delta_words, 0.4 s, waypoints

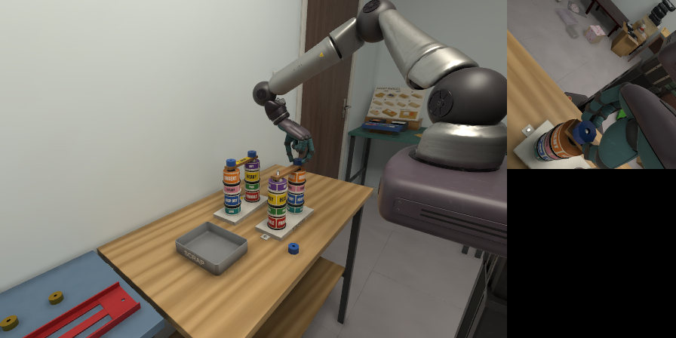R 148 270 819, 1 100 0, 93 -1 -37, 24, tips 7 26 123, 26 65 125, 5 66 125, -10 43 55, -22 42 51. Base. Camera 1283, 0 35 94, 100 0 0

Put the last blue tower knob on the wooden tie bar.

R left 9 up 10 near 33 ccw 7 tipleft 1 open 19t506491501i498510500m500510500r500498506l500498506 B500500500
